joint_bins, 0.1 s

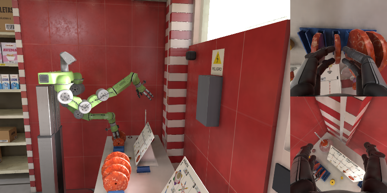R joints -18 56 54 15 46 -104 105, 740 79 554, 50 41 -76, 63 -78 0, 126, tips 18 -74 147, 18 74 147, -18 74 147, -18 -74 147. L joints -10 -41 75 59 18 -95 -49, 463 179 108, 26 14 -96, -4 99 14, 18, tips 18 17 147, 18 -17 146, -18 -17 147, -18 17 147. Torso joints 768. Base. Camera 538 -1669 864, 11 98 -17, 99 -11 1

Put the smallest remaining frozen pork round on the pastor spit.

128 128 128 128 128 128 128 255 128 128 128 128 128 128 128 128 128 128 128 128 129 129 127 127 128 129 127 19 128 128 128 128 128 128 128 128 128 128 128 128 128 128 128 128
